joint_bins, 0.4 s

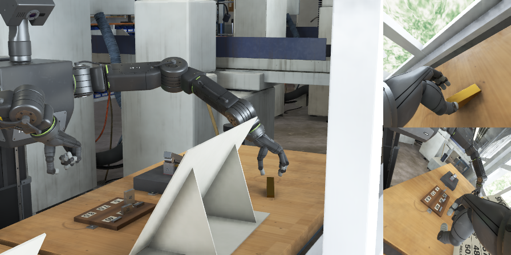R joints 83 65 -76 103 123 -76 -60, 454 -220 176, -1 5 -100, -10 99 6, 11, tips 15 22 91, 14 56 91, 6 36 62, -8 33 55, -18 33 50. L joints 98 45 -123 64 74 -45 61, 671 408 63, 0 0 -100, -88 -47 0, 39, tips 12 -14 104, 18 -65 105, 3 -65 105, -11 -66 102, -23 -67 92. Torso joints 742. Base. Camera 1404 -1067 525, -56 81 -19, 82 57 -1

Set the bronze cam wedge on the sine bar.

128 128 128 128 128 128 128 37 128 128 128 128 128 128 128 128 128 128 128 128 128 128 128 128 127 128 128 127 128 129 123 128 128 128 128 128 128 128 128 128 128 128 128 128 128 128 128 128 128 128
